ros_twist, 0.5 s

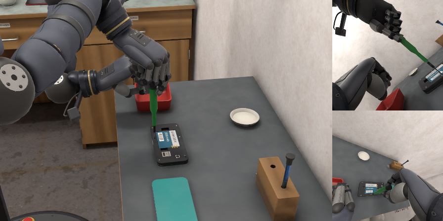R 424 -93 1023, 2 -3 -100, 96 -29 3, 1, tips 16 37 124, 16 61 125, 7 45 63, -10 43 56, -22 42 51. L 419 21 961, 83 26 -49, -51 2 -86, 0, tips 21 -44 81, 17 -48 124, 6 -44 74, -10 -40 66, -23 -38 60. Base. Camera 509 -868 1489, -6 83 -56, 100 7 -1

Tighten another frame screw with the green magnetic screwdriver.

right_twist: {linear: {x: 0.003, y: -0.001, z: 0.006}, angular: {x: -0.01, y: 0.01, z: 1.02}}
right_gripper: {position: 0.000}
right_thumb: {thumb_x: 0.000, thumb_y: 0.000, thumb_z: 0.000}
right_index: {index_x: 0.000, index_y: 0.000, index_z: 0.000}
right_middle: {middle_x: 0.000, middle_y: 0.000, middle_z: 0.000}
right_ring: {ring_x: 0.000, ring_y: 0.000, ring_z: 0.000}
right_little: {little_x: 0.000, little_y: 0.000, little_z: 0.000}
left_twist: {linear: {x: 0.000, y: 0.000, z: 0.000}, angular: {x: 0.00, y: 0.00, z: 0.00}}
left_gripper: {position: 0.000}
left_thumb: {thumb_x: 0.000, thumb_y: 0.000, thumb_z: 0.000}
left_index: {index_x: 0.000, index_y: 0.000, index_z: 0.000}
left_middle: {middle_x: 0.000, middle_y: 0.000, middle_z: 0.000}
left_ring: {ring_x: 0.000, ring_y: 0.000, ring_z: 0.000}
left_little: {little_x: 0.000, little_y: 0.000, little_z: 0.000}
cmd_vel: {linear: {x: 0.000, y: 0.000}, angular: {z: 0.000}}
